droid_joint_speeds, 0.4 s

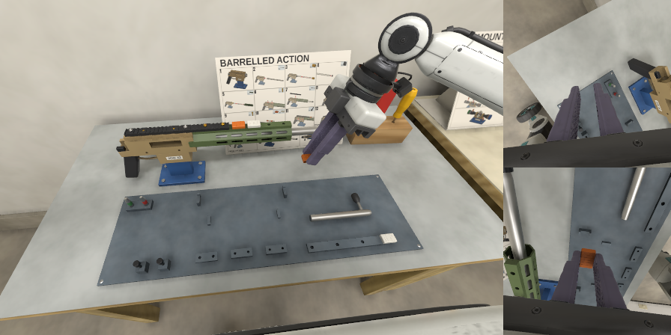R joints 77 52 -70 101 98 -87 -42, 465 -182 978, -1 34 -94, -100 -1 1, 21. L joints 107 97 -82 131 94 -95 -76, 352 400 1064, 31 0 -95, 89 -34 29, 22. Torso joints 381. Base. Head -6 51. Camera 146 -8 1344, 63 -6 -78, -10 -99 0

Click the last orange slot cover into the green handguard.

[0.33, -0.78, -0.08, -0.98, -0.02, -0.16, -0.15, 1.00, 0.00, 0.00, 0.00, 0.00, 0.00, 0.00, 0.00, 0.83, 0.001, 0.000, 0.000, 0.000, 0.00, 0.00]
